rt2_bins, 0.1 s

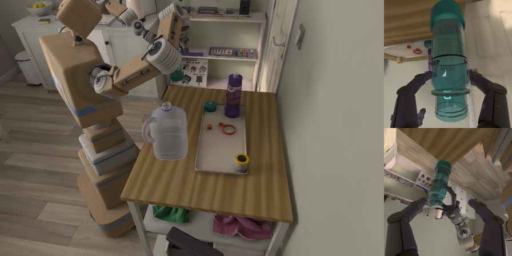R 414 -176 336, 20 64 -75, -98 15 -13, 84, tips 0 -51 146, 0 50 147. L 481 -58 239, 49 -68 -55, 82 57 1, 65, tips 0 45 146, 0 -37 146. Base. Camera -199 -1179 847, 43 62 -66, 81 -59 -3

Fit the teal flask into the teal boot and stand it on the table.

0 128 128 128 128 128 128 84 128 128 128 128 128 128 115 116 117 128 128 118 153 128 128 128 128 128 128 128 128 128
